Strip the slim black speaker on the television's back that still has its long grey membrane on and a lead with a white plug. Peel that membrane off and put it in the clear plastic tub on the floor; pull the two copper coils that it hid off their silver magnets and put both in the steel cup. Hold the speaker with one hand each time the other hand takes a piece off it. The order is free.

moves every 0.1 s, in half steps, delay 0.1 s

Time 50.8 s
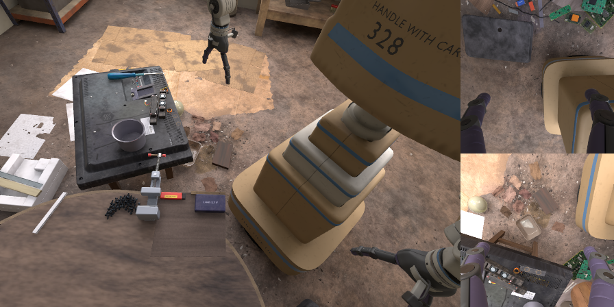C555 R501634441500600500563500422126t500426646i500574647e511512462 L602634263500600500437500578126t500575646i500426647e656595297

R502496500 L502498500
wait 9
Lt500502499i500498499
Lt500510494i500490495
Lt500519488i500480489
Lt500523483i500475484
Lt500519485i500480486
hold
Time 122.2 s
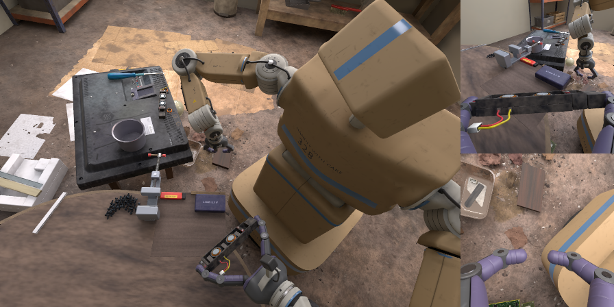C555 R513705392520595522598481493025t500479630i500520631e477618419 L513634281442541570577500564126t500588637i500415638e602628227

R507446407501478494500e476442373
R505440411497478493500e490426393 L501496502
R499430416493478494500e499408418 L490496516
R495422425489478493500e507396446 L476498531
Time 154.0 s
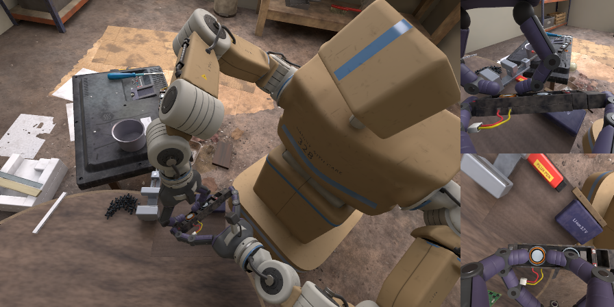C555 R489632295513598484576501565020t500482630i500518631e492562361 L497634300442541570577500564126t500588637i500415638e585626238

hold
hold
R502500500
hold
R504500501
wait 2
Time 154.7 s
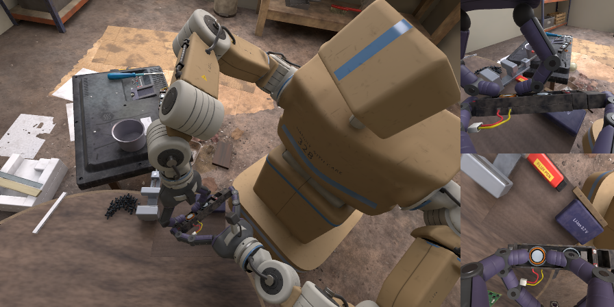C555 R489633295513598484576501565019t500482630i500518630e492562361 L497634300442541570577500564126t500588637i500415638e585626238

hold
Rt500505500i500495500
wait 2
Rt500500499i500498499
Rt500501498i500495497
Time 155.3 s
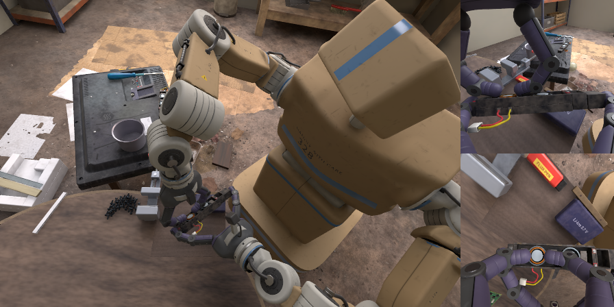C555 R489632295513598484576501565015t500484631i500516631e492562361 L497634300442541570577500564126t500588637i500415638e585626238

hold
Rt500503499
hold
hold
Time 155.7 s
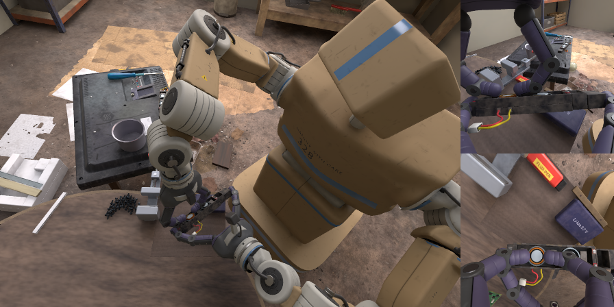C555 R489633295513598484576500565015t500483630i500515630e492562361 L497634300442541570577500564126t500588637i500415638e585626238

Rt500503498
R500496502
R499494504
R499494504
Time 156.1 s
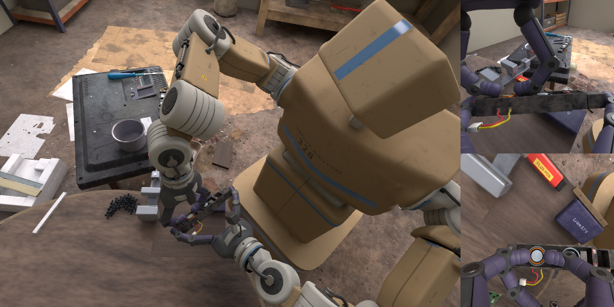C555 R489632295513598484576500565015t500484630i500515630e492562361 L497634300442541570577500564126t500588637i500415638e585626238

R499494504
R499494504
hold
hold
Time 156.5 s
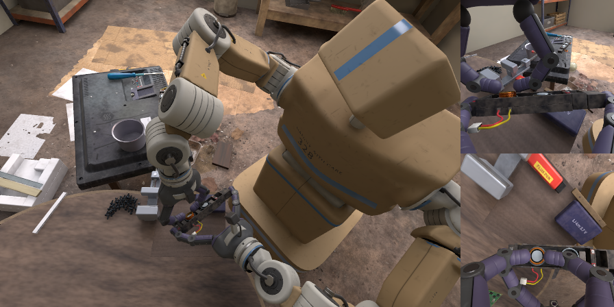C555 R488632296513598484576500565015t500484630i500515630e492561362 L497634300442541571577500564126t500588637i500415638e585626238

hold
Rt500501499i500498499
Rt500500501i500499500
Rt500498500i500502500
hold
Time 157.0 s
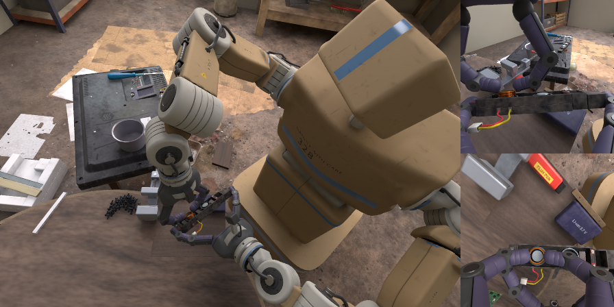C555 R488632296513598484576500565015t500483630i500515630e492561362 L497634300442541570577500564126t500588637i500415638e585626238

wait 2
Ri500501500
R504498501
R504500501
hold
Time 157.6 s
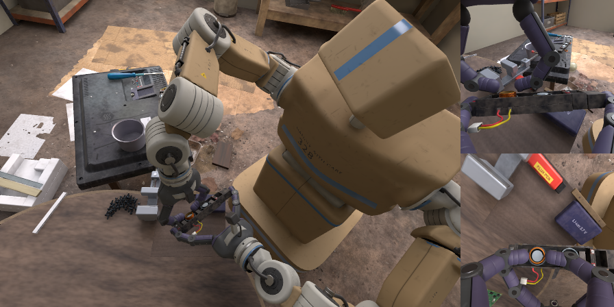C555 R488632296513598484576501565019t500482630i500517630e492561362 L497634300442541570577500564126t500588637i500415638e585626238

R502500500
hold
hold
hold
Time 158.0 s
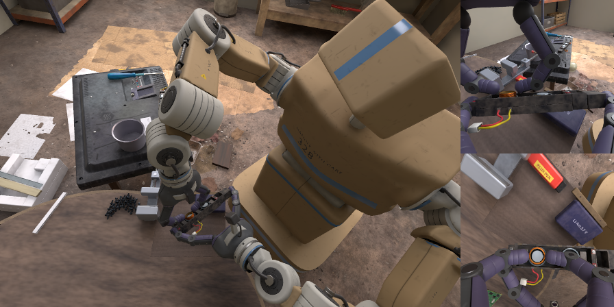C555 R488632296513598484576501565020t500482630i500518631e492562361 L497634300442541570577500564126t500588637i500415638e585626238

Rt500505500i500495500
hold
Rt500505500i500495500
Rt500499499i500499499
Rt500501498i500496497
